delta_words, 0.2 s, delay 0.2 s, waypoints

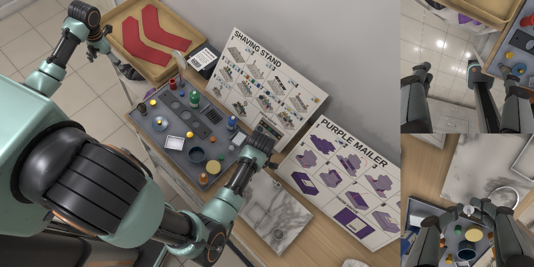R 166 964 295, -1 100 -1, -31 -1 -95, 11, tips 0 -14 146, 12 13 146, -12 14 147. L -355 843 675, 0 100 0, 88 0 -47, 126, tips 0 75 145, 12 -74 147, -12 -74 147. Base. Camera 1032, 0 91 41, 100 0 0

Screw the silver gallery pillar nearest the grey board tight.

R up 1 near 1 tipaway 0 open 12t500493499i500508500m500506500 L left 1 tipaway 0 B501500500
